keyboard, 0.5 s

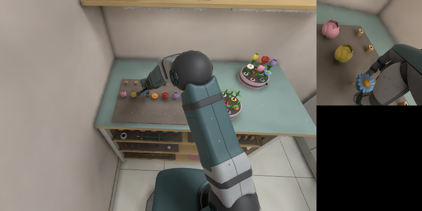R -75 728 599, 0 100 0, -39 0 92, 24, tips 15 19 124, 15 73 125, 7 44 72. Camera 790, 0 82 57, 100 0 0

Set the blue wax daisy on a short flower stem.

> d100 r28 s25 e8 x4
